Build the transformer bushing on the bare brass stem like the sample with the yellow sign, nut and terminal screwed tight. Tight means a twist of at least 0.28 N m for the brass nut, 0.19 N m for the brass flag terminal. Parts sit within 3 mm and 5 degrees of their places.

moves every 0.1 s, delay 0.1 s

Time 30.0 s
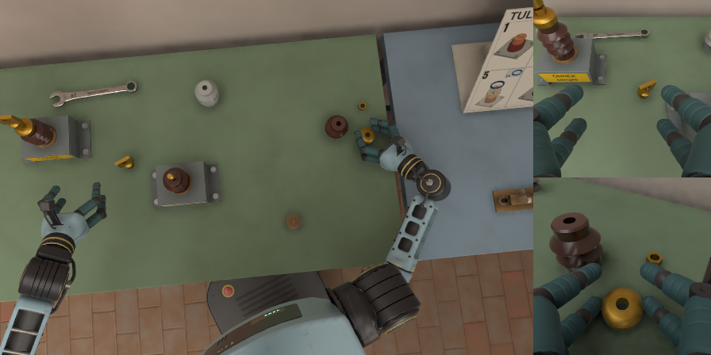C582 R565779320442544569576500565013t519483627i519512626m481526630r481474630e566760213 L397738275494567574600500508070t519543631i519457631m481456631r481544631e379713162

Rt500487506i500520508m500497501r500502501
hold
R501500500m500496501r500502501
R501500500m500495501r500504501
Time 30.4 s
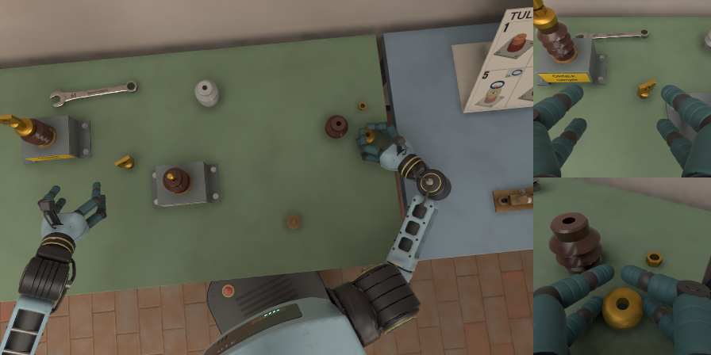C582 R565779320442544569576500565021t519479630i519516629m481527631r481473631e566760213 L397738275494567574600500508070t519543631i519457631m481456631r481544631e379712162

R501499500m500494500r500505500
R500497500m500494500r500506500e497501502
R500493500r500507499
R499485500m500493499r500508499
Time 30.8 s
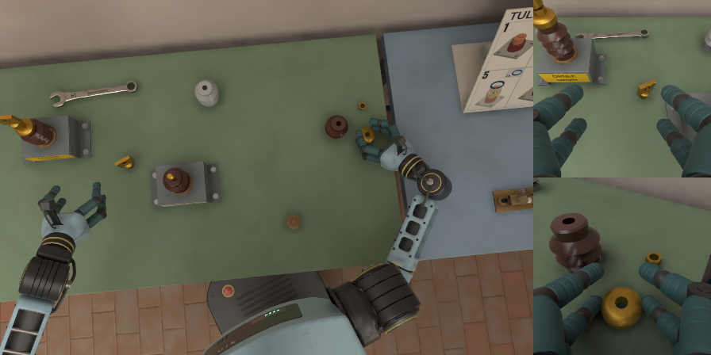C582 R565778320442544568576500565030t519476631i519523631m481526632r481473632e565761213 L397738275494567574600500508070t519543631i519457631m481456631r481544631e379713162

R496475499r500509498
R486464498500498500500m500492498
R474455499500496500500r500510497
R460452498501493500500m500491497e502501508
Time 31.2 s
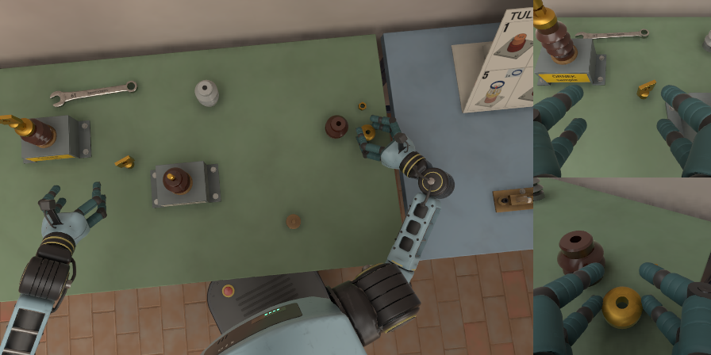C582 R562770320441544568576500565031t519476631i519523631m481527632r481473632e567760213 L397738275494567574600500508070t519543631i519457631m481456631r481544631e379712162

R450453497501490500500m500490497r500510497e500502512
R442458494501487501500r500510497e499503514
R439463491500485501500m500489497r500511497e500502517
R437466489500484501500m500488496e500503520
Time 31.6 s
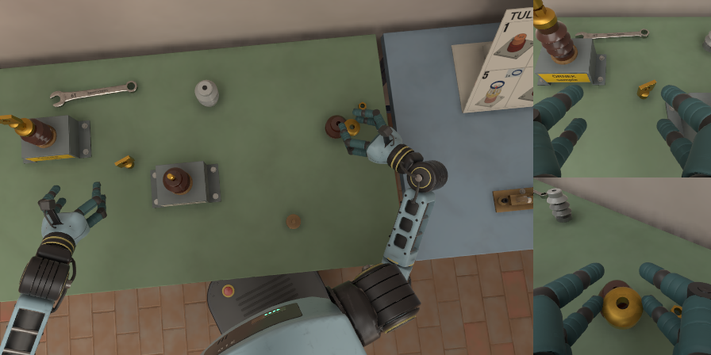C582 R545755319434544561568500573031t519476631i519523631m481527632r481474632e567761218 L397738275494567574600500508070t519543631i519457631m481456631r481544631e379712162

R436469487500483500500r500512497e500502523
R435471486500482500500m500487496e499502526
R434473484500481501500r500513496e498501529
R434475482500481501500m500486496e495501531
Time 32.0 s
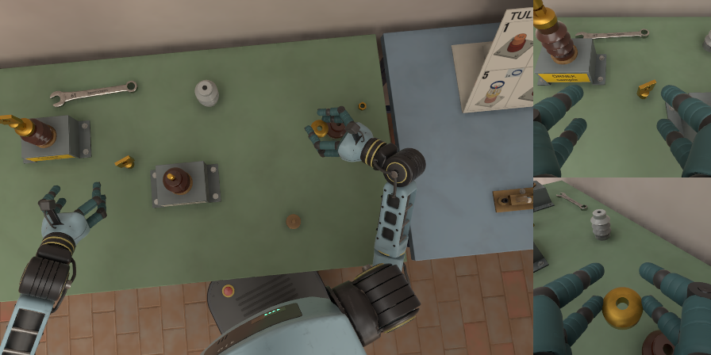C582 R523745315424545548553500585031t519476631i519523631m481526631r481474632e566761226 L397738275494567574600500508070t519543631i519457631m481456631r481544631e379712162

R434476480500481501500r500514496e492501533
R435478479500481501500m500485496e489500534
R435479477500481500500r500515496e485499536
R435480476500481500500m500484496e481498535
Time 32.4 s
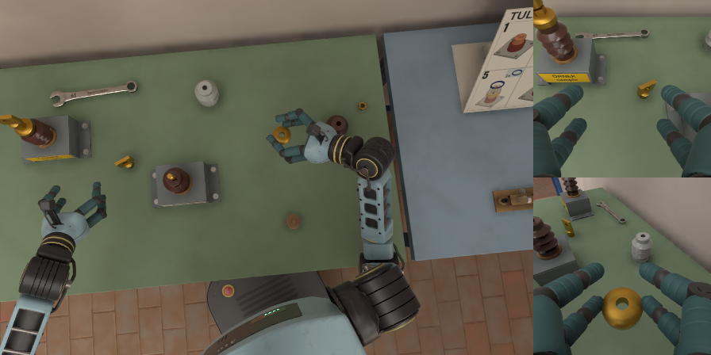C582 R501737309416544531534500594031t519476631i519523631m481526631r481474631e563762236 L397738275494567574600500508070t519543631i519457631m481456631r481544631e379712162

R434481475500482500500r500516496e476496534
R434482474500483501500m500483496e472496531
R434484472501484501500e469495528
R434486471500485501500r500517495e466495524
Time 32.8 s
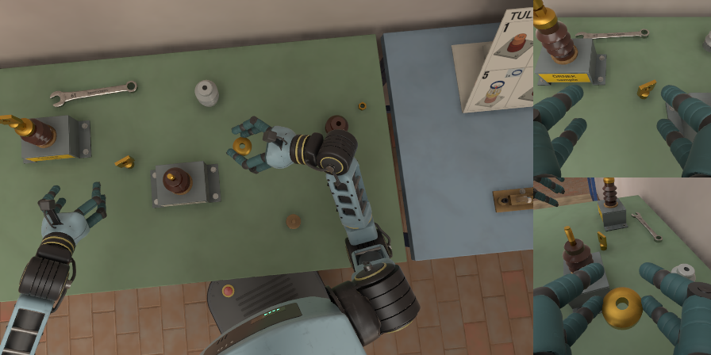C582 R479731300411544513515500599031t519476631i519523631m481526631r481474631e555760247 L397738275494567574600500508070t519543631i519457631m481456631r481544631e379712162

R435489470500487501500m500482495r500518495e464494519
R437493471500490501500e464494512
R441497472m500481495r500519495e466495505
R451501477e473497500
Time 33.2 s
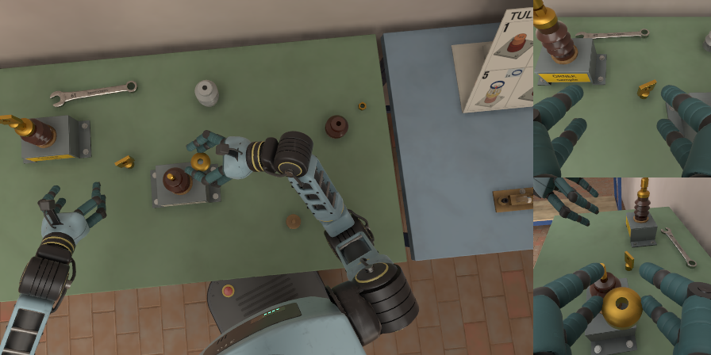C582 R457728291410544501502500600031t519476631i519523631m481526631r481474631e543759252 L397738275494567574600500508070t519543631i519457631m481456631r481544631e379712162

R464504483r500520494e480498497
R479504490500499500500m500480494
hold
R498501498r500521493
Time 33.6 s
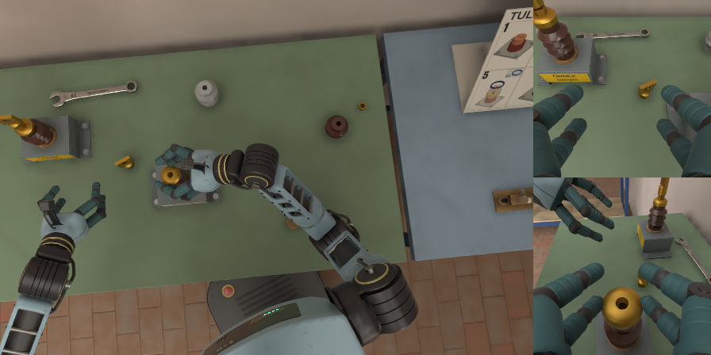C582 R446729285410544500500500600031t519476631i519523631m481526632r481474632e539758251 L397738275494567574600500508070t519543631i519457631m481456631r481544631e379712162

Rm500479493
Rr500522493
Rm500478493
R501500500r500523493
R501501502
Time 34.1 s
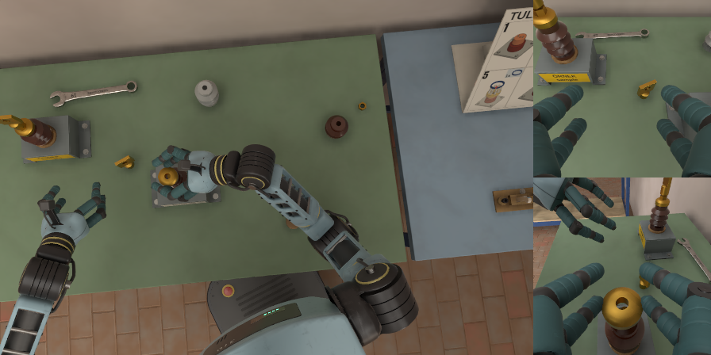C582 R445730285410544500500500600031t519476631i519523631m481526632r481474631e538758251 L397738275494567574600500508070t519543631i519457631m481456631r481544631e379712162

R501503502m500477492
R502503502r500524492
R502505500m500476492
R502507500
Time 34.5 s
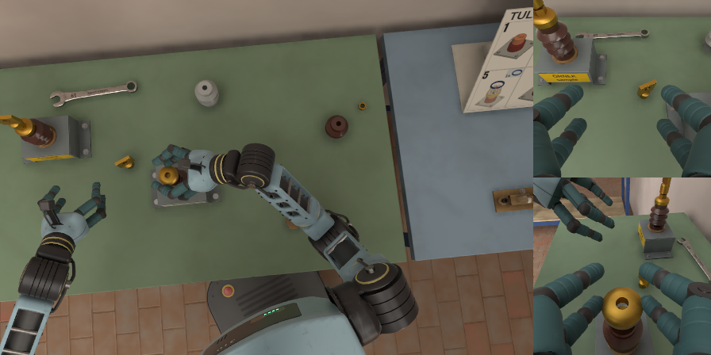C582 R445731286410544499500500600031t519476631i519523631m481526632r481474631e538758251 L397738275494567574600500508070t519543631i519457631m481456631r481544631e379712162

R501510499r500525491
R501513499m500475491
R501515499
R502517500r500526491e506504490
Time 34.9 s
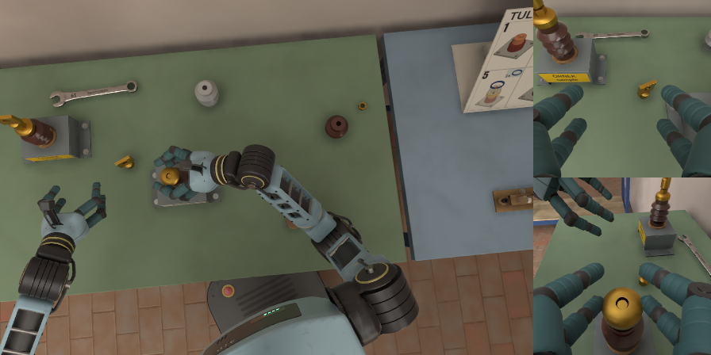C582 R445735286410544500500500600031t519476631i519523631m481526632r481474631e540759250 L397738275494567574600500508070t519543631i519457631m481456631r481544631e379712162

R502517499m500474490
R501514500
R501510499r500527490
Rm500473490
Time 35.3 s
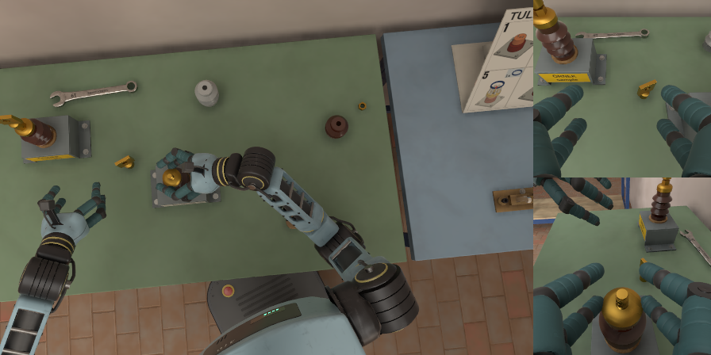C582 R445740286410544500500500600031t519476631i519523631m481526631r481474631e542760247 L397738275494567574600500508070t519543631i519457631m481456631r481544631e379712162

Rr500528490
hold
Rm500472489
Rr500529489
Rt500493500i500507500m500478491r500523491
Rt500487500i500513500m500486493r500515494
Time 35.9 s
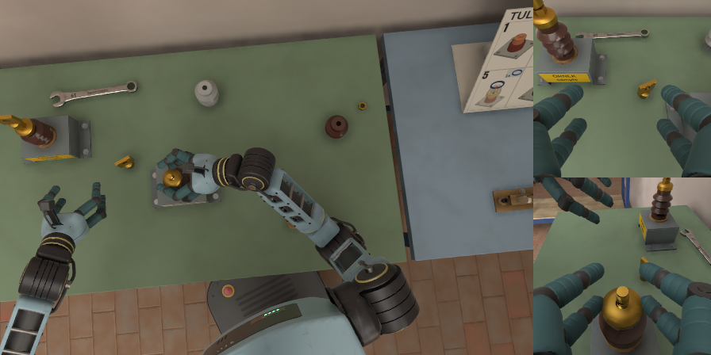C582 R445740286410544500500500600034t519475631i519525631m481526631r481474631e543760246 L397738275494567574600500508070t519543631i519457631m481456631r481544631e379712162

R501502500m500488494r500513494
R501501500m500489495r500511495
Rm500491497r500509497
R502500500m500492498r500508498
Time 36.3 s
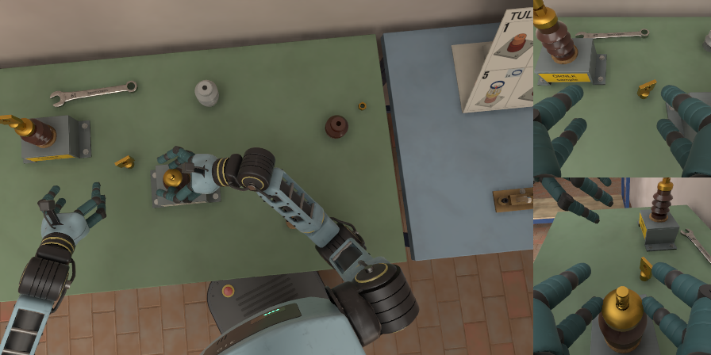C582 R445741286410544500500500600056t519463631i519536631m481527629r481474629e543760246 L397738275494567574600500508070t519543631i519457631m481456631r481544631e379712162

R504499500m500494499r500506499
R511494501m500496499r500504499
R521489503m500498500r500502499
R537486507500501500500m500499500r500501500e516501502
R550487512500502500500m500504501r500498500e524501499
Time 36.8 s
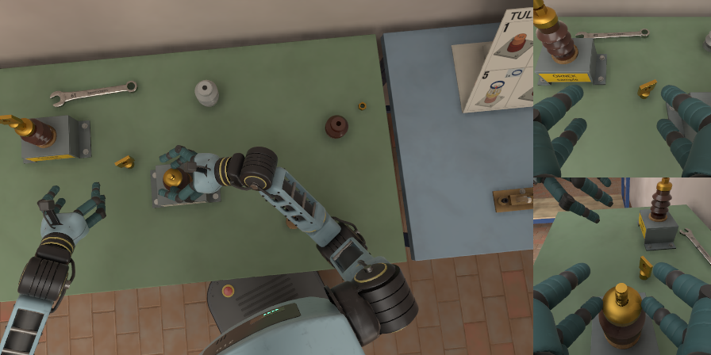C582 R448739286410544500500500600056t519463631i519536631m481526629r481474629e546761247 L397739275494567574600500508070t519543631i519457631m481456631r481544631e379712162

R560492516500504500500m500509502r500491502e530502495
R565496520500506499500m500510501r500490501e535501492
R567502522500508499500m500507501r500492501e536501488
R568505524500509498500e535499485
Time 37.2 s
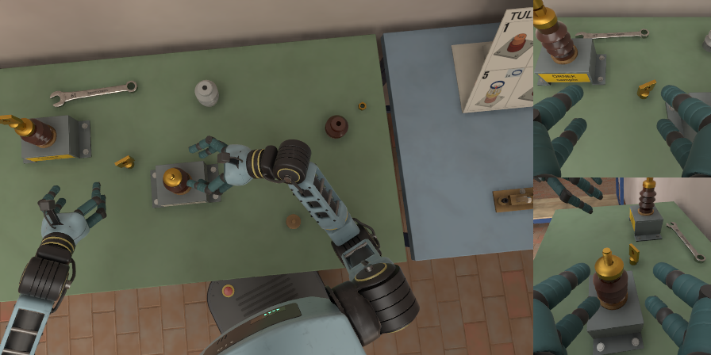C582 R468736292410544504505500600056t519463631i519536631m481534631r481467631e556761244 L397738275494567574600500508070t519543631i519457631m481456631r481544631e379712162

R568508525500510498500e533499483
R568510525500511498500m500501500e529498481
R567512526500512498500e526498480
R566514526500512499500e522497481
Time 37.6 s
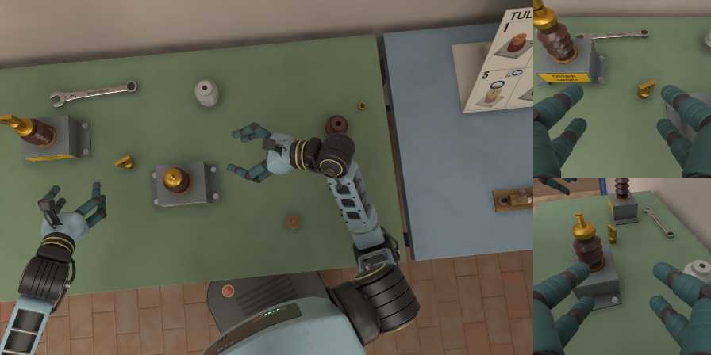C582 R487738300412546513515500599056t519463631i519536631m481536631r481464631e564761240 L397738275494567574600500508070t519543631i519457631m481456631r481544631e379712162

R566515526500512499500e519497482
R566516527500513499500e516497484
R566517527500513499500e513497487
R565518527500513499500e511496490
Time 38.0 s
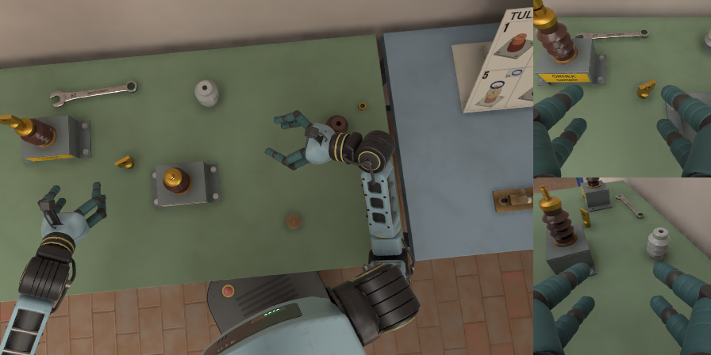C582 R509743309415546524528500596056t519463631i519536631m481536631r481464631e571760234 L397738275494567574600500508070t519543631i519457631m481456631r481544631e379712162

R565519527500512499500e510496494
R564520528500512499500e510496497
R564521528500511500500e510496501
R563523528500511500500e510496505
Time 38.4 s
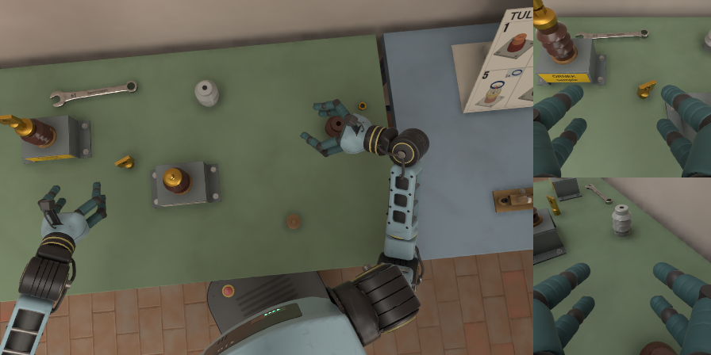C582 R533750320420547537542500591056t519463631i519536631m481536631r481464631e576758231 L397738275494567574600500508070t519543631i519457631m481456631r481544631e379712162

R563524528500510500500e511495509
R562526529500509499500e511494513
R557527529501507499500
R551529527
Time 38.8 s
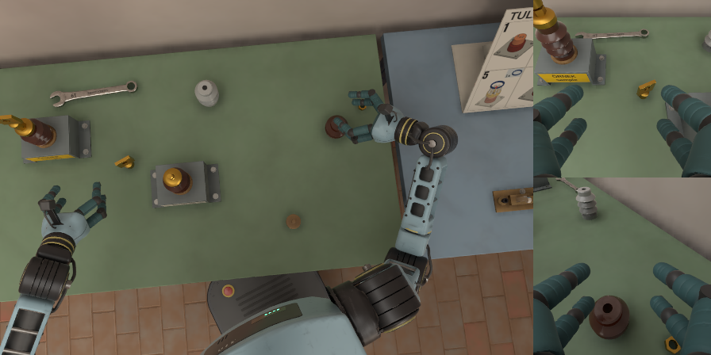C582 R553758329424547545551501586056t519463631i519536631m481536631r481464631e579756235 L397738275494567574600500508070t519543631i519457631m481456631r481544631e379712162

R537529522
R523525517
R511518510
hold
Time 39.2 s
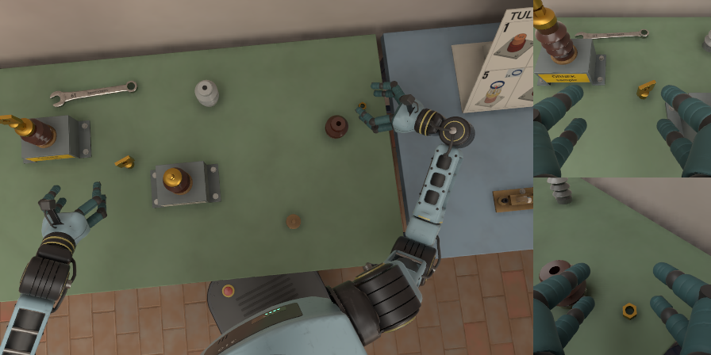C582 R565767337425546547553500585056t519463631i519536631m481536631r481464631e582754240 L397738275494567574600500508070t519543631i519457631m481456631r481544631e379712162

hold
hold
hold
R498506500500503500500t500512500i500488500m500488500r500512500
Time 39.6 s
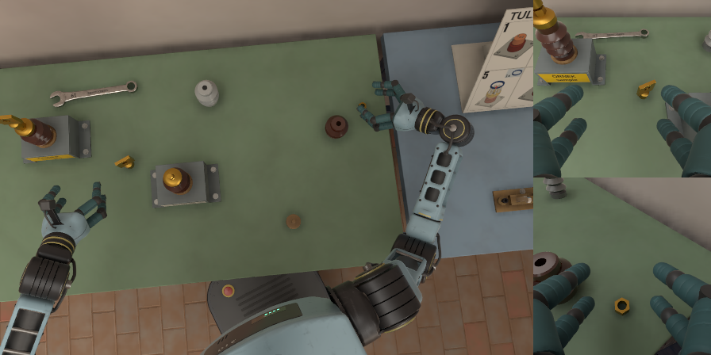C582 R565769338425547547553500585056t519463631i519536631m481536631r481464631e582754240 L397738275494567574600500508070t519543631i519457631m481456631r481544631e379712162

R495513502499505500500
R492521503499507500500t500511500i500489500m500488500r500511500
R491525504500507500500t500509498i500486497m500486497r500514497e485508495
R493523503500505500500t500503500i500497500m500497500r500503500e486507496
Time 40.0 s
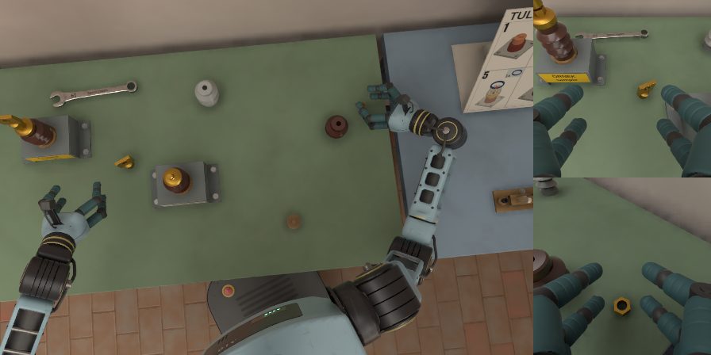C582 R563773339428547551558500582032t519476631i519525631m481524631r481475631e580755239 L397738275494567574600500508070t519543631i519457631m481456631r481544631e379712162

R496518502t500510497i500486496m500486495r500514495
R498511500t500499501i500503501m500503501r500497501
Rt500497501
Ri500507502m500507502r500493502
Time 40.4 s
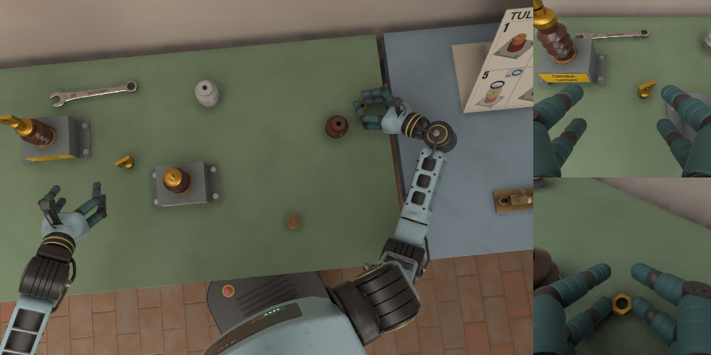C582 R562779340429547553560500580020t519481630i519517629m481517629r481482629e577757238 L397738275494567574600500508070t519543631i519457631m481456631r481544631e379712162

Rm500507502r500494502
Rm500507502r500494502
Rm500508502r500493502
R500502500500499500500t500505500i500496500m500499501r500502501
R500501501500497500500m500497501r500503501
R500501501500496500500t500505500i500496500r500504500
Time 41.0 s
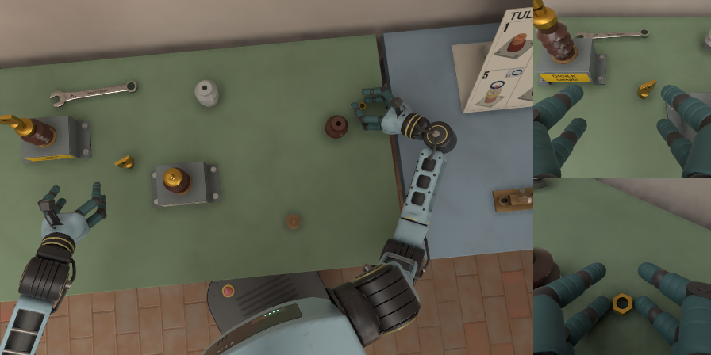C582 R562779339429547553560500580024t519480631i519521631m481520631r481480631e577757238 L397738275494567574600500508070t519543631i519457631m481456631r481544631e379713162

R500502501500496500500t500504500i500496500m500495500r500505500
Rt500501500i500498500m500498500r500503500
Rt500507498i500490497m500489496r500512496
R500501500t500514494i500479491m500477490r500524490
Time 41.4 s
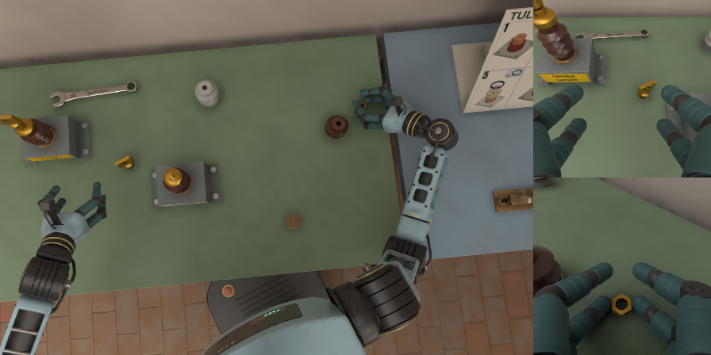C582 R562779340427547550557500582016t519484631i519517631m481517631r481481631e578756240 L397738275494567574600500508070t519543631i519457631m481456631r481544631e379713162

R500500500t500518491i500473486m500471485r500531484
R501498500t500510495i500484492m500477489r500526488
R501496500t500492504i500510505m500502502r500502501
R500490499t500491504i500511505
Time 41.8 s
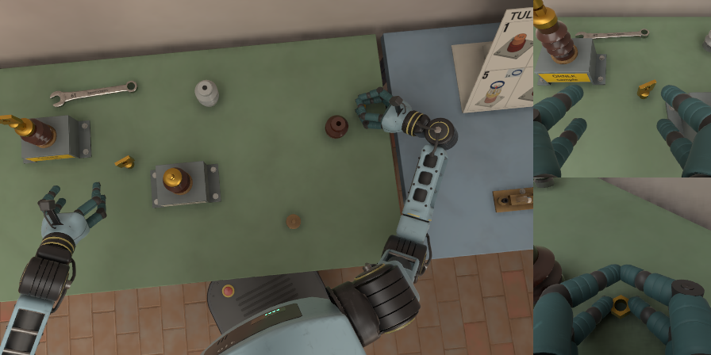C582 R562779340427547550557500582000t519494627i519504626m481513630r481484631e578756240 L397738275494567574600500508070t519543631i519457631m481456631r481544631e379713162

R498481498m500502501
R493471495r500503499
R484461492500499500500m500499500r500503499e500501496
R473455487500498500500e498502494
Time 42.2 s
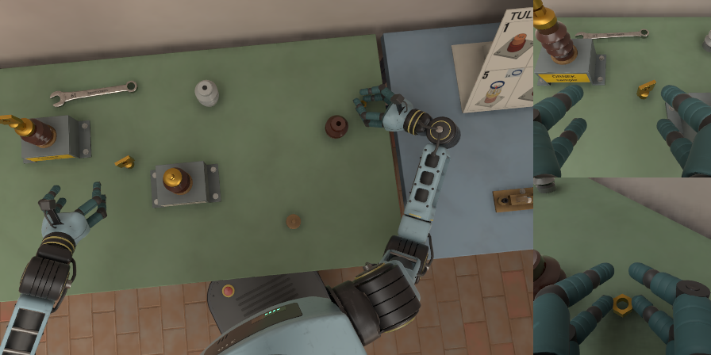C582 R561774340428547550557500582013t519485631i519514631m481517632r481484632e578756239 L397738275494567574600500508070t519543631i519457631m481456631r481544631e379712162

R463453482500496501500m500497499r500503499e496503494
R455456478500494501500e495503493
R450460475500493501500m500496499e494503495
R446464474500492501500m500496499r500503499e493504497
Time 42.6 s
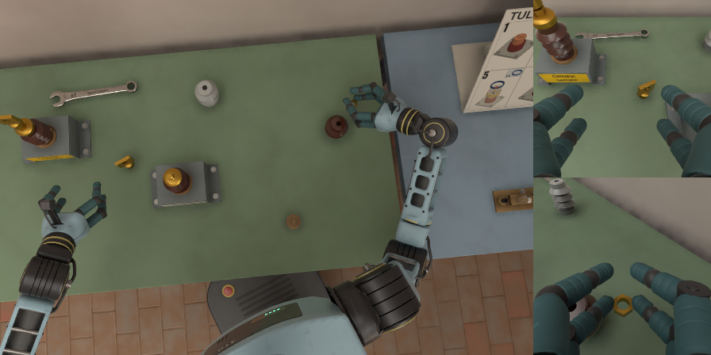C582 R548757334426548547553500584014t519485631i519515631m481517632r481484632e577757236 L397738275494567574600500508070t519543631i519457631m481456631r481544631e379712162

R444467473500492501500r500504498e492504499
R443469473500491501500m500496498e491503502
R442471473500490501500m500495498e491502505
R441473472501490501500e491502508
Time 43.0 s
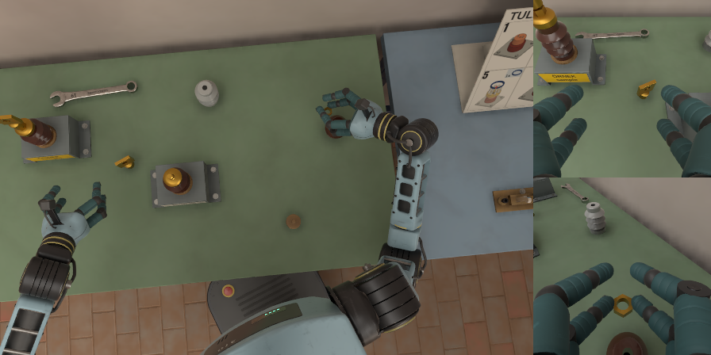C582 R532748326422548541547500588014t519485631i519515631m481517632r481485631e575758236 L397738275494567574600500508070t519543631i519457631m481456631r481544631e379713162

R441475472500490501500e490502511
R441477471500490501500m500495498e488502513
R440478471500490501500r500505499e487501517
R440480471500490501500m500494498e485501519
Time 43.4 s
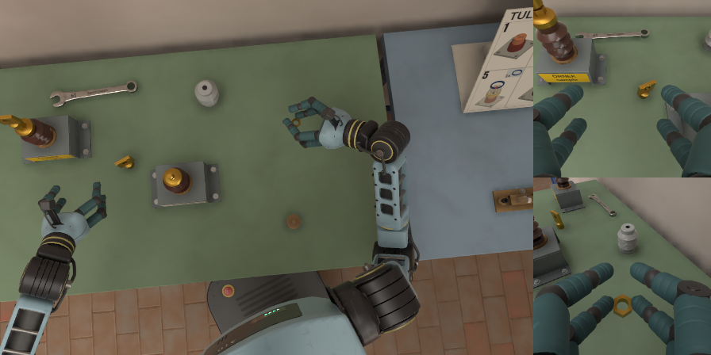C582 R510739316418547532536500593014t519485631i519515631m481516631r481484631e571759240 L397738275494567574600500508070t519543631i519457631m481456631r481544631e379712162

R439481471500490500500e482500521
R439482471500490500500e478499522
R439483471500490501500r500506498e475499523
R439485471500491501500e471499522
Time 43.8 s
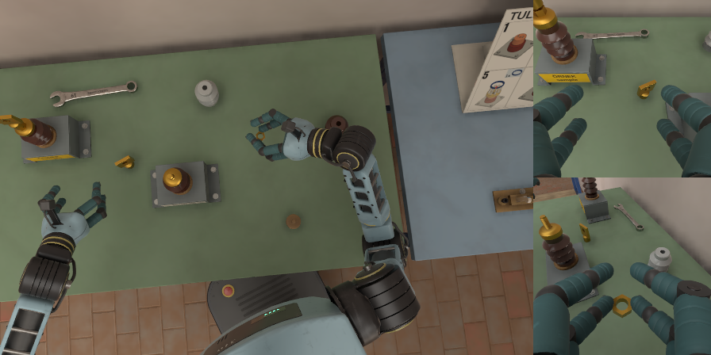C582 R490732306415548523526500597014t519485631i519515631m481516631r481484632e565759247 L397738275494567574600500508070t519543631i519457631m481456631r481544631e379712162

R438486470500492501500e468498521
R438488470500492501500m500494498e465497518
R438491470501493501500e462497515
R439495471501494500500m500493499r500507498e462497510
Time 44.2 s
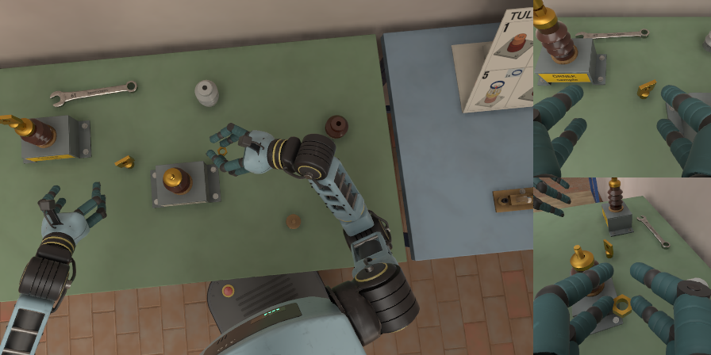C582 R471729298413547516518501598014t519485631i519515631m481516631r481484631e557758252 L397738275494567574600500508070t519543631i519457631m481456631r481544631e379712162

R442499472e463497505
R450502475e469498500
R461506480m500493498
R474506486500499501500r500507497
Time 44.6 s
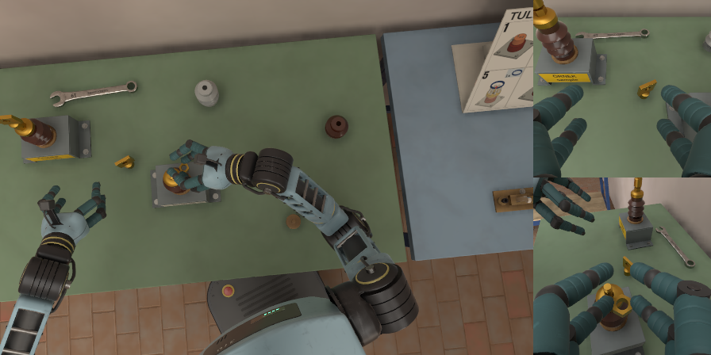C582 R450728288413548512514500599014t519485631i519515631m481516632r481484631e543757254 L397738275494567574600500508070t519543631i519457631m481456631r481544631e379712162

R486505493m500493497
R495502497r500508497
Rm500492497
hold
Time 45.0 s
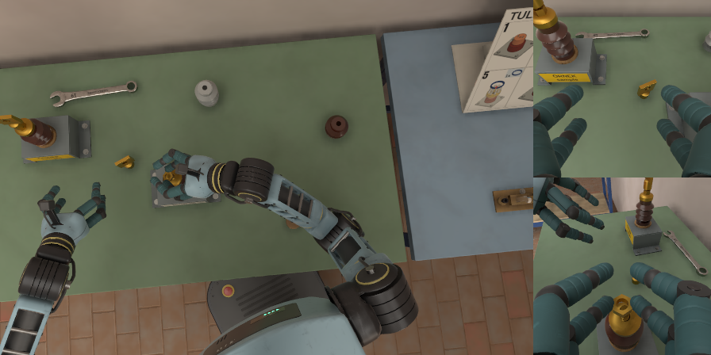C582 R445729285412547511513500599014t519485631i519515631m481515632r481484631e541758254 L397738275494567574600500508070t519543631i519457631m481456631r481544631e379712162

Rm500492497
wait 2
R502500500
Rr500509497
hold
Rm500492496
hold
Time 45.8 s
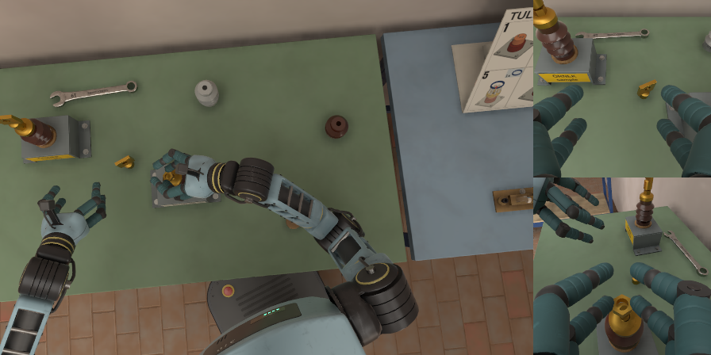C582 R445730285412547511513500599014t519485631i519515631m481515631r481484631e541758254 L397738275494567574600500508070t519543631i519457631m481456631r481544631e379712162

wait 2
Rr500510497
R502500500m500491497
R502501502
R502503503m500491498
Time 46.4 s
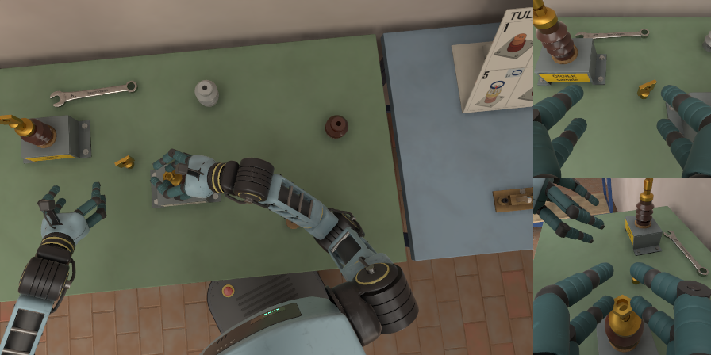C582 R445730285412547511513500599014t519485631i519515631m481515631r481485631e541758254 L397738275494567574600500508070t519543631i519457631m481456631r481544631e379712162

R501504502
R501506500
R501508499m500490497
R501509499
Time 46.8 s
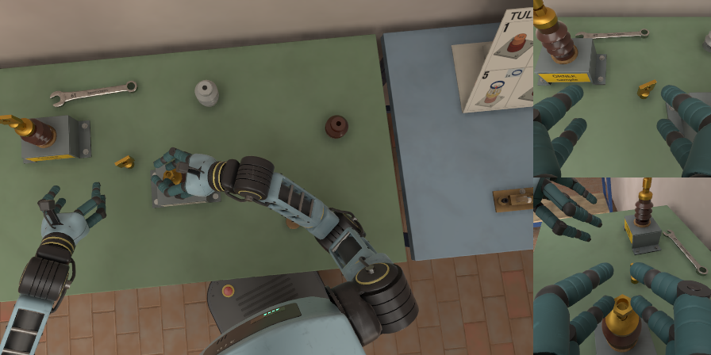C582 R445731286412547511513500599014t519485631i519515631m481516631r481485631e543758253 L397738275494567574600500508070t519543631i519457631m481456631r481544631e379712162

R501509500
R502509500
R502509500
R501507500
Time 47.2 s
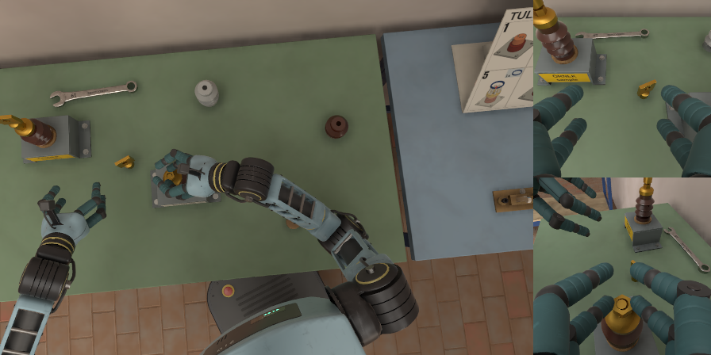C582 R445734286412547511513500599014t519485631i519515631m481515631r481485631e544759252 L397738275494567574600500508070t519543631i519457631m481456631r481544631e379712162

Rm500490496
Rr500511496
hold
hold
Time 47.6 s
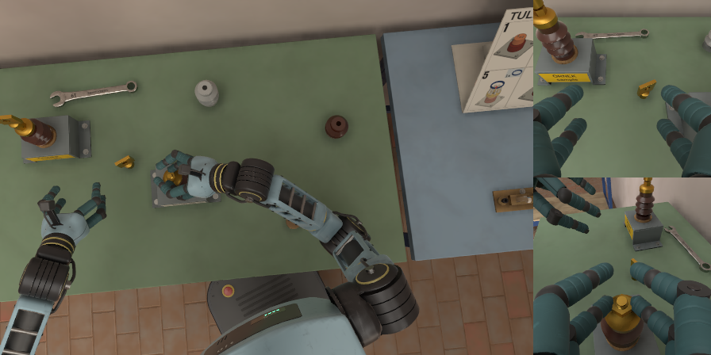C582 R445736286412547511513500599014t519485631i519515631m481515631r481484632e545759251 L397738275494567574600500508070t519543631i519457631m481456631r481544631e379712162

R501502500t500496500i500504500m500495497r500506496
Rm500496497e498501497
R501501499500500498500r500505497
R503499498500500496500m500497498
R511499496500500494500r500504498
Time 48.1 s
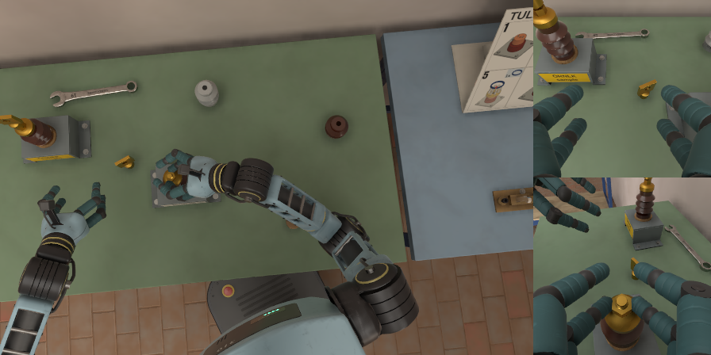C582 R445736286413548511513500599021t519481631i519519631m481516630r481484630e544759251 L397738275494567574600500508070t519543631i519457631m481456631r481544631e379712162

R518498497499500494500m500498499
R513498505499500494500r500503499
R500499514499500494500m500499500r500501500
R480500514499500494500m500503502r500496502e475489517
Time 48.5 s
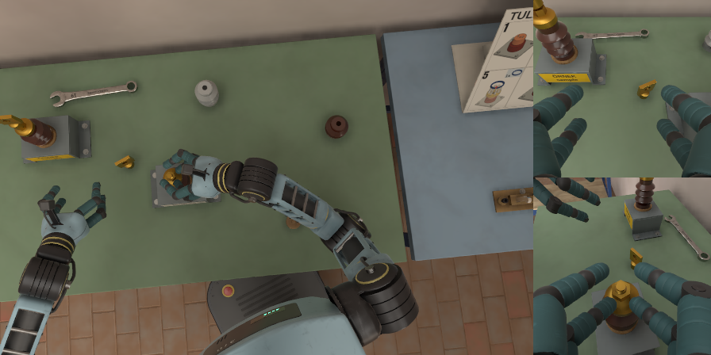C582 R449736287417554511513500599022t519481631i519519631m481515629r481486629e544757255 L397738275494567574600500508070t519543631i519457631m481456631r481544631e379712162

R467500506499500494500m500504502r500495502e467488514
R468500494500500494500e470491507
R479501483500501494500
R505499477500500495500r500503500
